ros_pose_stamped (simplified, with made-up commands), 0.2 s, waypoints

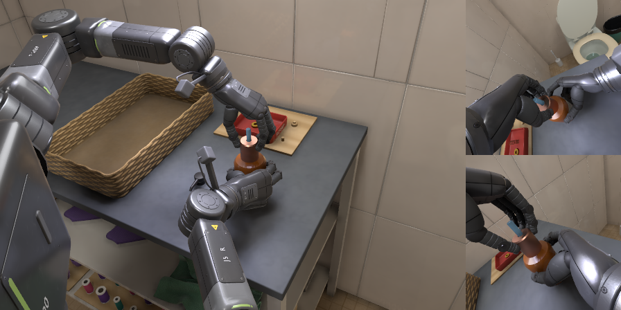R 421 318 893, 15 90 -42, 99 -16 0, 64, tips 16 8 124, 24 87 125, 6 87 125, -10 43 56, -22 42 51. L 419 319 970, 0 0 -100, -87 49 0, 30, tips 19 -25 124, 21 -71 126, 3 -71 125, -12 -64 122, -28 -67 109. Base. Camera 261 -326 1472, 15 77 -63, 97 -24 -7
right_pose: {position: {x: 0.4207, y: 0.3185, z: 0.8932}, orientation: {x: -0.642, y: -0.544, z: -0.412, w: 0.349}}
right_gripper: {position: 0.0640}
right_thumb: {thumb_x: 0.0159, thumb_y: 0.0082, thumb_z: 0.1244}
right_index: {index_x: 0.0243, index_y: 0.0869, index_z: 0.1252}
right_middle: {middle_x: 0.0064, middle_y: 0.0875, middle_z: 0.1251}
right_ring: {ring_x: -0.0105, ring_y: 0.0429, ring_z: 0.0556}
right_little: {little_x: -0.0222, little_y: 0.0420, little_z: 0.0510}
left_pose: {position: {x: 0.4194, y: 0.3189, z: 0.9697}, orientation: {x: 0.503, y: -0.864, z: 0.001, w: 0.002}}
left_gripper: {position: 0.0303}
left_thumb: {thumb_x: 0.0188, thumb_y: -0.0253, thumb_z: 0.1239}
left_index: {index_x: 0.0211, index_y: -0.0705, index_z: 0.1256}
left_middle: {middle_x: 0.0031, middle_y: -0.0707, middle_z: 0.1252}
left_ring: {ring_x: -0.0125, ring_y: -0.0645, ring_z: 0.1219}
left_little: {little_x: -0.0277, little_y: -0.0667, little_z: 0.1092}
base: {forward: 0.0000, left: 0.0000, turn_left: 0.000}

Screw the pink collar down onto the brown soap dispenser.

right_pose: {position: {x: 0.4205, y: 0.3187, z: 0.8924}, orientation: {x: -0.645, y: -0.545, z: -0.409, w: 0.345}}
right_gripper: {position: 0.0499}
right_thumb: {thumb_x: 0.0174, thumb_y: 0.0567, thumb_z: 0.1113}
right_index: {index_x: 0.0214, index_y: 0.0619, index_z: 0.1214}
right_middle: {middle_x: 0.0057, middle_y: 0.0617, middle_z: 0.1194}
right_ring: {ring_x: -0.0097, ring_y: 0.0422, ring_z: 0.0559}
right_little: {little_x: -0.0215, little_y: 0.0411, little_z: 0.0507}
left_pose: {position: {x: 0.4198, y: 0.3191, z: 0.9696}, orientation: {x: 0.511, y: -0.859, z: 0.001, w: 0.002}}
left_gripper: {position: 0.0156}
left_thumb: {thumb_x: 0.0182, thumb_y: -0.0670, thumb_z: 0.1040}
left_index: {index_x: 0.0201, index_y: -0.0442, index_z: 0.1161}
left_middle: {middle_x: 0.0050, middle_y: -0.0558, middle_z: 0.1192}
left_ring: {ring_x: -0.0125, ring_y: -0.0644, ring_z: 0.1220}
left_little: {little_x: -0.0276, little_y: -0.0674, little_z: 0.1091}
base: {forward: -0.0004, left: 0.0003, turn_left: 0.000}
